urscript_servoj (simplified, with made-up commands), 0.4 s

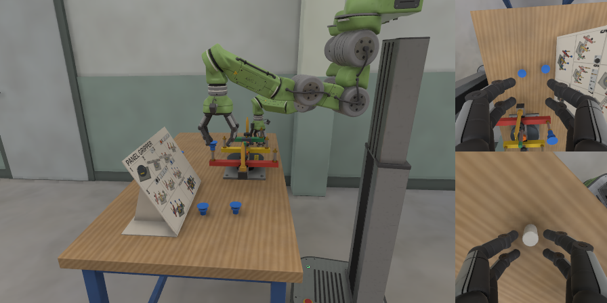R joints 28 3 45 43 145 110 -22, 488 -417 30, 0 0 -100, -74 67 0, 40, tips 18 -28 147, 18 28 146, -18 28 146, -18 -28 147. L joints 27 -1 94 23 114 156 -89, 489 400 296, 0 -1 -100, 100 7 0, 51, tips 18 33 147, 18 -33 147, -18 -34 146, -18 34 147. Torso joints 835. Base. Camera 228 1260 572, 25 -91 -33, -97 -25 -2
right: servoj([0.4956, 0.0447, 0.7779, 0.7560, 2.5241, 1.9129, -0.3814])
right: rq_move(174)
right: set_thumb([0.018, -0.028, 0.147])
right: set_index([0.018, 0.028, 0.146])
right: set_middle([-0.018, 0.028, 0.146])
right: set_ring([-0.018, -0.028, 0.147])
left: servoj([0.4649, -0.0154, 1.6351, 0.4027, 1.9820, 2.7210, -1.5566])
left: rq_move(152)
left: set_thumb([0.018, 0.033, 0.147])
left: set_index([0.018, -0.033, 0.147])
left: set_middle([-0.018, -0.034, 0.146])
left: set_ring([-0.018, 0.034, 0.147])
set_torso([0.835])
set_base([0.000, 0.000, 0.0000])

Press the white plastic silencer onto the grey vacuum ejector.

right: rq_move(242)
right: set_thumb([0.018, -0.016, 0.147])
right: set_index([0.018, 0.016, 0.146])
right: set_middle([-0.018, 0.016, 0.146])
right: set_ring([-0.018, -0.016, 0.147])
left: rq_move(151)
left: set_thumb([0.018, 0.034, 0.147])
left: set_index([0.018, -0.034, 0.147])
left: set_middle([-0.018, -0.034, 0.147])
left: set_ring([-0.018, 0.033, 0.147])
